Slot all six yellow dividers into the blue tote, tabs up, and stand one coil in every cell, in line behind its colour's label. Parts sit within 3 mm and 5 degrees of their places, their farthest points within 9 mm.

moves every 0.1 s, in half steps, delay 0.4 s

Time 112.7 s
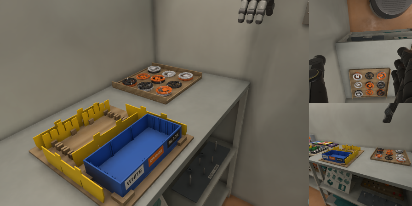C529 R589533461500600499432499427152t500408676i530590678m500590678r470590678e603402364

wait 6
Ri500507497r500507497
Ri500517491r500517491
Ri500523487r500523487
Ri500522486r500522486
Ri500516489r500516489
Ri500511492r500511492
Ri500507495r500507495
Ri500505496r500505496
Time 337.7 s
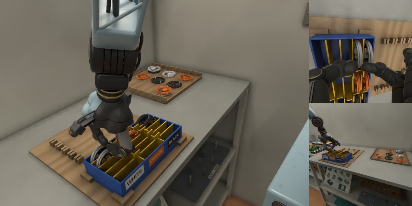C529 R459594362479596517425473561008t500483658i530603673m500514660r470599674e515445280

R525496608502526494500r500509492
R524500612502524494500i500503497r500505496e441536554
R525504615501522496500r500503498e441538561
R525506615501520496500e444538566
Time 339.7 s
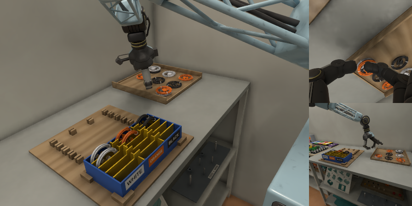C529 R483599470512597522485480597013t500481658i530622660m500517660r470625657e477490347

R523526606502526497500e521574603
R519524591502524497500e524566588
R513516565502518497500
R507508536
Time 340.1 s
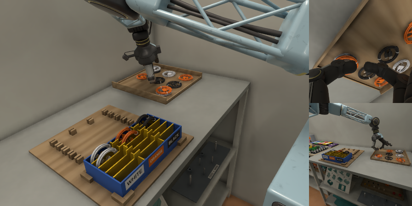C529 R488603493519596519500480598013t500481658i530622660m500517660r470625657e478504368

R503502514502502501500
hold
hold
hold
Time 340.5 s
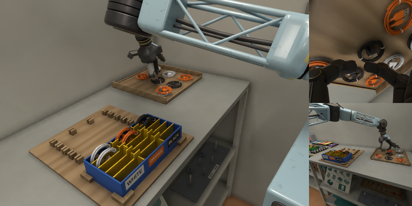C529 R491607507524596517512480597013t500481658i530622660m500517660r470625657e483514382

R500506500
R501516498
R501528498
R502536497
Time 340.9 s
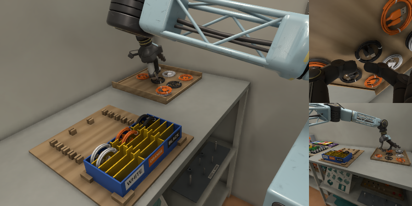C529 R492607507523596517512479597013t500481658i530622660m500517660r470625657e483514383

R503536499
R503530499
R500520500e497516498
R500512500
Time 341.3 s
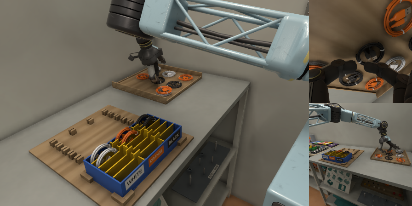C529 R492612507523596517512479597013t500481658i530622660m500517660r470625657e483516383

hold
R500502500
hold
hold
